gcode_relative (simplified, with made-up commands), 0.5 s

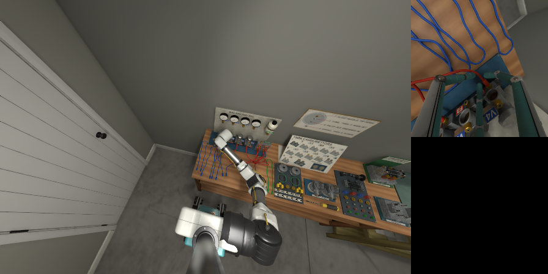R 638 48 70, 25 15 -96, 88 37 29, 24, tips 0 -18 200, 16 10 200, -16 9 200. Base. Camera 43 13 1184, 49 13 -86, 25 -97 0

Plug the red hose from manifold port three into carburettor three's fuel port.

G91 G1 X-60.2 Y-41.7 Z33.3 A-4.7 B0.8 C18.2 S22.9
M100 (thumb) 0.0 1.1 0.0
